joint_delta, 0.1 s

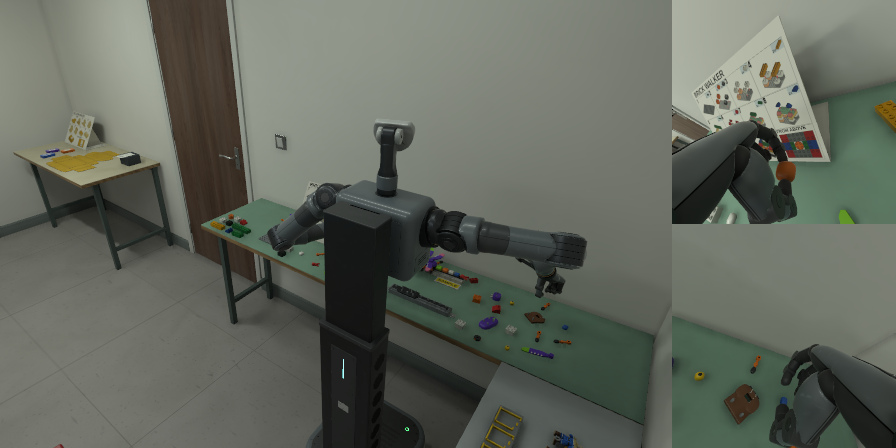R joints 24 95 -51 99 -126 37 -116, 498 -457 923, -1 0 -100, 91 -42 -1, 13, tips 17 26 107, 26 67 109, 6 44 75, -13 41 67. L joints -22 45 -9 121 5 -70 67, 431 417 900, 0 -1 -100, -78 -63 0, 11, tips 17 -27 108, 26 -64 109, 6 -45 63, -14 -42 56. Torso joints 758. Base. Camera -989 -594 1889, 71 54 -46, 60 -80 0

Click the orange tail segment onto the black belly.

R500500500500500499500499t500500500i500500500m500500500r500500500 L546472418524451464500489t501494498i499507497m500500500r500500500 B500500500
